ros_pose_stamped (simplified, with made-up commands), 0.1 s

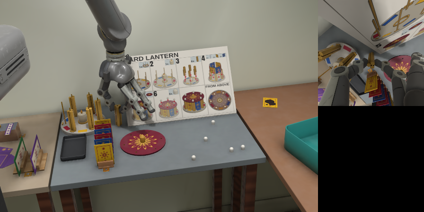R 659 -125 76, 3 8 -100, -35 -93 -9, 14, tips 0 -20 175, 30 114 166, 0 17 177, -30 115 164. Camera -506 -407 688, 88 11 -46, 9 -99 -6
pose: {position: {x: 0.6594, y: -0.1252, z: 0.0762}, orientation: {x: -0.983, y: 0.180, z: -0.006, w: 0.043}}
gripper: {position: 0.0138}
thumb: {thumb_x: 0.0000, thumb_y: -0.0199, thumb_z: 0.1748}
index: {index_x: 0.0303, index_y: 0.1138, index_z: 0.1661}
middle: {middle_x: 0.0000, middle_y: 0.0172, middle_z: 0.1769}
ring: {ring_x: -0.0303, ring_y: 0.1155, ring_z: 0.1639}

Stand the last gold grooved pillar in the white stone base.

pose: {position: {x: 0.6595, y: -0.1235, z: 0.1154}, orientation: {x: -0.987, y: 0.156, z: -0.006, w: 0.043}}
gripper: {position: 0.0000}
thumb: {thumb_x: 0.0000, thumb_y: -0.0080, thumb_z: 0.1709}
index: {index_x: 0.0303, index_y: 0.1079, index_z: 0.1701}
middle: {middle_x: 0.0000, middle_y: -0.0017, middle_z: 0.1691}
ring: {ring_x: -0.0303, ring_y: 0.1073, ring_z: 0.1690}
